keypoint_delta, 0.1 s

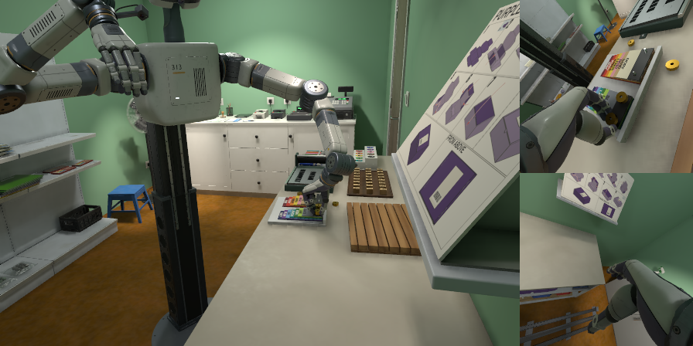R -283 35 775, 0 100 0, 64 0 -77, 96, tips 15 -12 123, 21 106 124, 4 106 125, -13 107 122, -28 104 102. L 182 505 1151, 0 100 0, 68 0 -74, 18, tips 17 -29 124, 23 -65 126, 6 -58 124, -10 -43 56, -22 -42 51. Base. Camera 559, -1 29 96, 100 5 0

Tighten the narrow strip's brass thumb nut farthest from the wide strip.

R501500501 L502500502507501493494501507t499506500i500493500m500490500r500500501l500500500 B500500500
